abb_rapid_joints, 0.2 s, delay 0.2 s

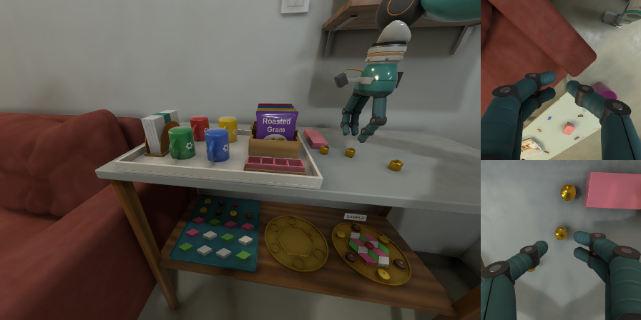R joints 53 87 -31 101 88 -88 50, 463 -425 67, 0 0 -100, 93 -36 0, 32, tips 0 -25 145, 12 24 147, -12 24 147. L joints 64 101 -28 111 104 -97 48, 419 401 206, 1 0 -100, -97 -24 -1, 13, tips 0 16 146, 12 -14 147, -12 -14 147. Torso joints 415. Base. Head -18 28. Camera 187 -28 194, 84 -27 -47, -31 -95 0
T_ROB_R: MoveAbsJ [53.3,86.8,-31.4,101.5,87.7,-87.7,49.7], vmax, fine, tool0;
T_ROB_R: g_MoveTo 31.8;
T_ROB_R: Set_thumb [0.0,-25.0,145.4];
T_ROB_R: Set_index [11.5,23.8,146.6];
T_ROB_R: Set_middle [-11.5,24.0,146.8];
T_ROB_L: MoveAbsJ [64.5,100.7,-27.9,111.4,104.3,-96.8,48.4], vmax, fine, tool0;
T_ROB_L: g_MoveTo 12.7;
T_ROB_L: Set_thumb [0.0,15.6,145.6];
T_ROB_L: Set_index [11.5,-14.3,147.0];
T_ROB_L: Set_middle [-11.5,-14.1,146.6];
Set_torso [415.5];
Set_base [0.0,0.0,0.0];
Set_head [-18.1,28.0];

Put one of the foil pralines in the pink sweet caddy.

T_ROB_R: MoveAbsJ [51.5,85.0,-32.6,100.8,85.2,-85.2,49.6], vmax, fine, tool0;
T_ROB_R: g_MoveTo 31.4;
T_ROB_R: Set_thumb [0.0,-25.0,145.8];
T_ROB_R: Set_index [11.5,23.7,146.2];
T_ROB_R: Set_middle [-11.5,23.1,146.3];
T_ROB_L: g_MoveTo 12.9;
T_ROB_L: Set_thumb [0.0,15.7,145.6];
T_ROB_L: Set_index [11.5,-14.4,147.0];
T_ROB_L: Set_middle [-11.5,-14.2,146.5];
Set_base [0.1,0.0,0.0];
